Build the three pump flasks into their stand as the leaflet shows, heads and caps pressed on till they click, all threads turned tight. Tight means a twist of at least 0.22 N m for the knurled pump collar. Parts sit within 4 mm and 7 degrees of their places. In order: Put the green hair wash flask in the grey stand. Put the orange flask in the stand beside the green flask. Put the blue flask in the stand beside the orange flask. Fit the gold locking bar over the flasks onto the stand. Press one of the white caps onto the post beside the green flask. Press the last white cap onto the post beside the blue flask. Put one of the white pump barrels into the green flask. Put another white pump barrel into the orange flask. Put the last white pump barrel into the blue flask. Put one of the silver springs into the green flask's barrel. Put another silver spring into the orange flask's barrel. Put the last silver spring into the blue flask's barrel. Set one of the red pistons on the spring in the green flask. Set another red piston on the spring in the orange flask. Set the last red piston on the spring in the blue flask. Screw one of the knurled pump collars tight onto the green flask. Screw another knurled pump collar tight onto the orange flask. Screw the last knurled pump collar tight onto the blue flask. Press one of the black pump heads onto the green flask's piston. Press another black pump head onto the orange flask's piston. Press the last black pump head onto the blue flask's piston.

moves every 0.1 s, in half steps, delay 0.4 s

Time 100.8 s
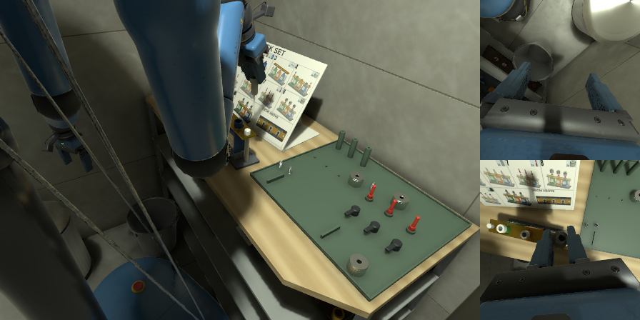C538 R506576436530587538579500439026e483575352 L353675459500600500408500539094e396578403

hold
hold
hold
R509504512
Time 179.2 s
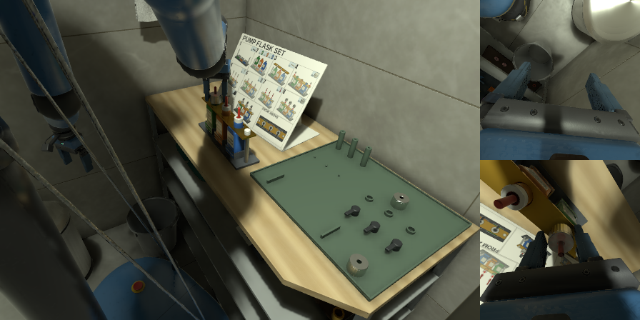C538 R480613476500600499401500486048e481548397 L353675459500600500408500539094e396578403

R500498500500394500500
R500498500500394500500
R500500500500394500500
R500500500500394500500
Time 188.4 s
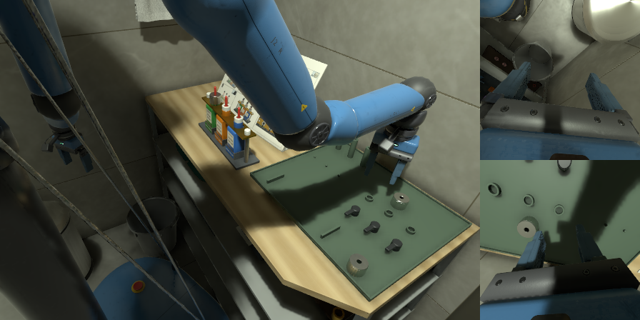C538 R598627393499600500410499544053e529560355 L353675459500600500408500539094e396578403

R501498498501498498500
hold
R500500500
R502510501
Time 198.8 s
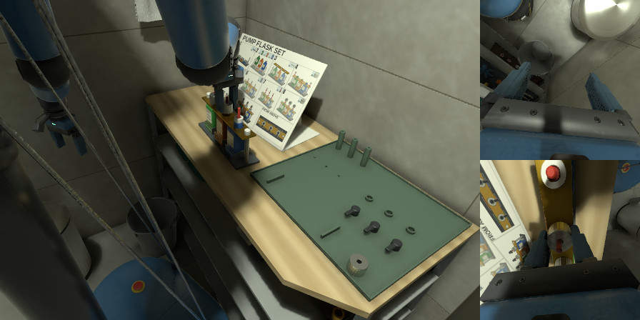C538 R490611459500600501408500460038e484544379 L353656459500600500408500539094e396559403

R499504497499606502500
R499504497499608502500
R499504497499608502500
R499504497500608500500
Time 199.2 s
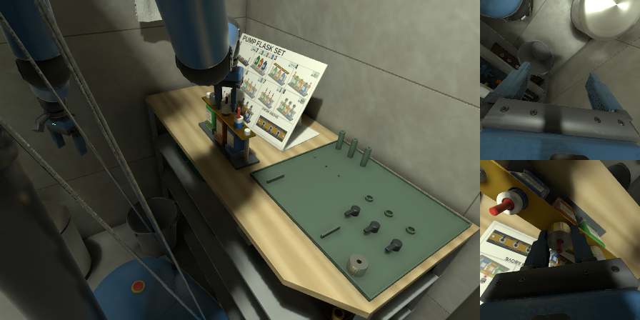C538 R490611459500600501408500539038e484544379 L353656459500600500408500539094e396559403

R499504497500608500500
R499504497499606502500
R499504497499606502500
R498504499500608500500
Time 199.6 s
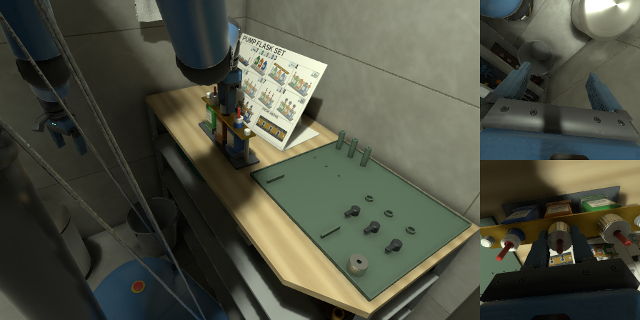C538 R490611459500600500466500594038e484544379 L353656459500600500408500539094e396559403

R498502499500608500500
R498502499500608500500
R500502500500608500500
R500502500499598502510
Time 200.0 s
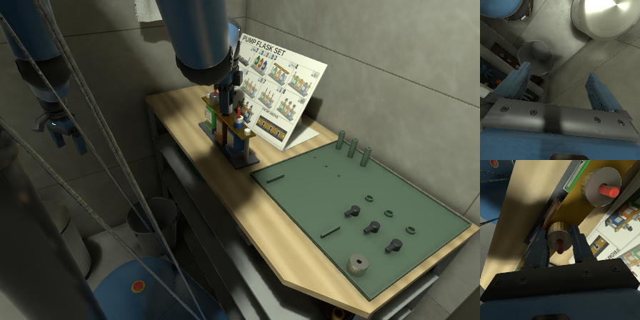C538 R490612459500600500545500589038e484544379 L353656459500600500408500539094e396559403

R500502500500562500509
hold
R500502500500504500500
R500500500500494500500
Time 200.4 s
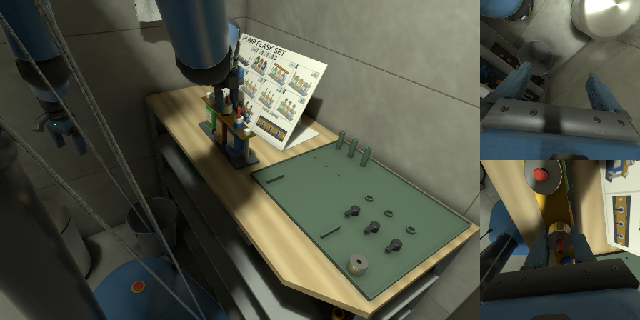C538 R490612459500600500595500531038e484544380 L353656459500600500408500539094e396559403

R500498500500454500500
R498498499500414500500
R500498500500398500500
R500500500500394500500
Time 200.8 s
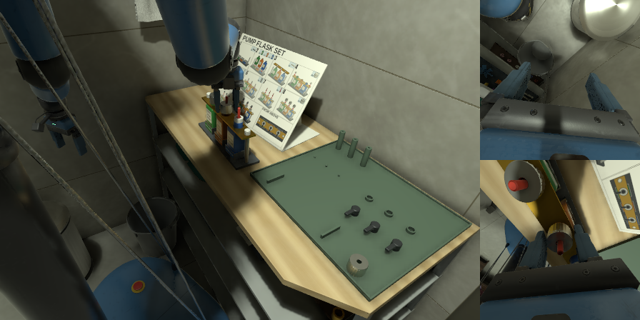C538 R490612459500600500597500524047e484544379 L353656459500600500408500539094e396559403

R500500500500394500500
R500500500500394500500
R500500500500394500500
R500500500500394500500
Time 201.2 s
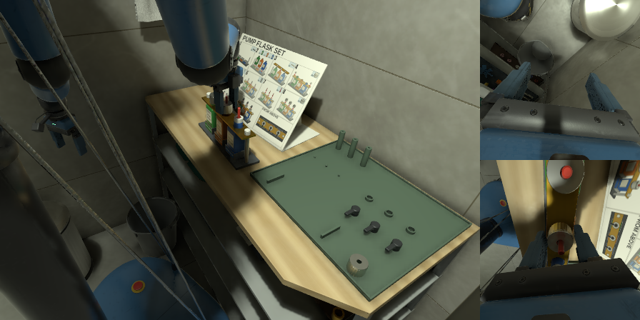C538 R490612459500600500557500582047e484544380 L353656459500600500408500539094e396559403

R500498500500396500500
R500498500500396500500
R501500498500394500500
R501500498500394500500
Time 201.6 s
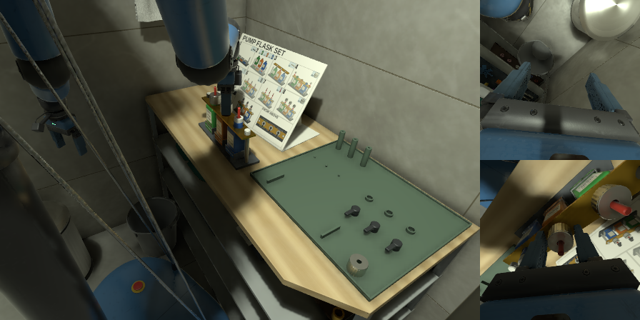C538 R490612459500600500479500598047e484544379 L353656459500600500408500539094e396559403

R500500500500394500500
R500500500500394500500
R500500500500394500500
R500500500500394500500
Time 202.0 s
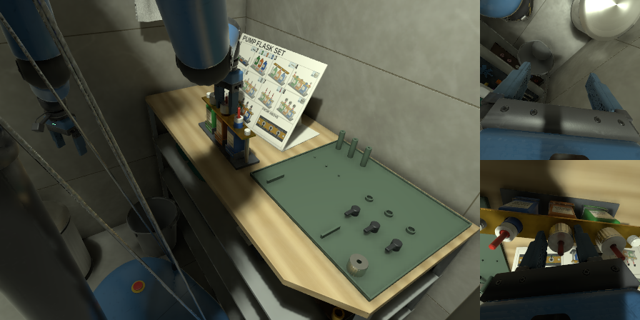C538 R490612459500600500415500552047e484544379 L353656459500600500408500539094e396559403

R500498500500394500500
R500498500501394498500
R500500500501394498500
R498500499500396500500
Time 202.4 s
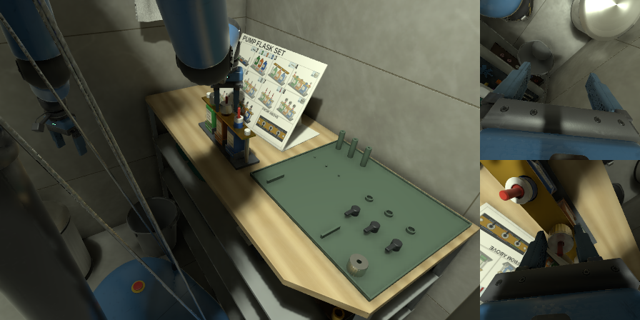C538 R490612459500600500404500473047e485544380 L353656459500600500408500539094e396559403

R500500500500396500500
R500500500500394500500
R500500500500394500500
R500498500500394500500
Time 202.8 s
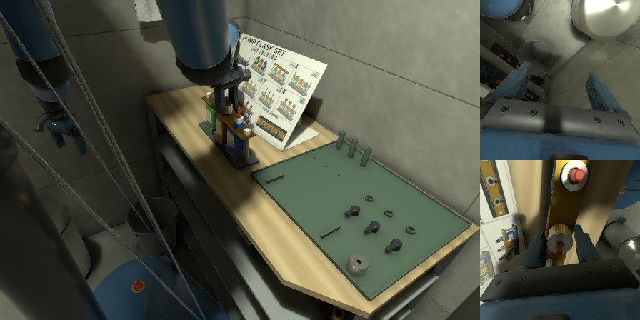C538 R490612459500600500453500412047e484544379 L353656459500600500408500539094e396559403

R501498498500394500500
R500500500500394500500
R500500500500394500500
R500498500500402500500
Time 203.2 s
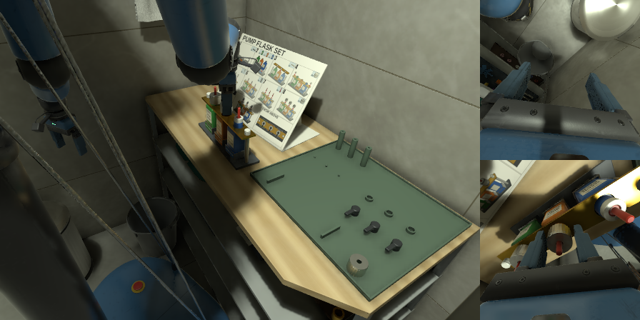C538 R490612459500600500532500405047e484544380 L353656459500600500408500539094e396559403

R500500500500440500500
hold
R500500500502498501500
R500498500502500501482
